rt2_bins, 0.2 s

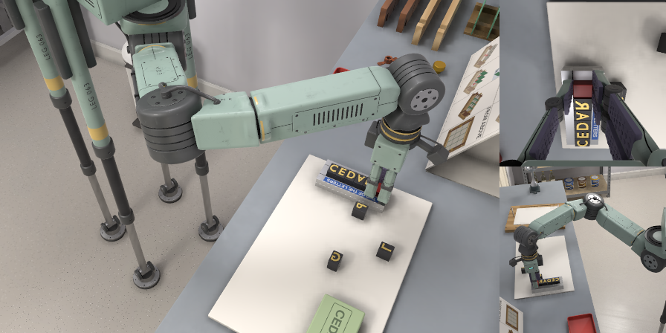R 732 135 52, 0 0 -100, 34 -94 0, 24. Base. Camera 996 -419 786, -48 42 -77, 66 75 0

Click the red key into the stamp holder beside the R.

0 128 128 128 128 128 128 174 128 128 128
